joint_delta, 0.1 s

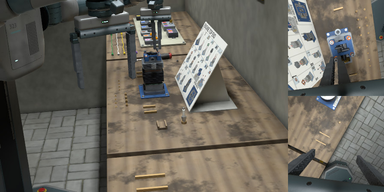R joints 116 35 -106 52 -73 102 -124, 732 -404 348, 0 1 -100, -64 -77 0, 128. L joints 88 69 -73 116 -84 104 162, 503 406 202, 0 0 -100, -91 -41 0, 9. Torso joints 658. Base. Camera 1329 -1380 734, -42 83 -36, 90 43 -6

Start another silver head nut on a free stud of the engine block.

L497501499501497497499491 B500500500
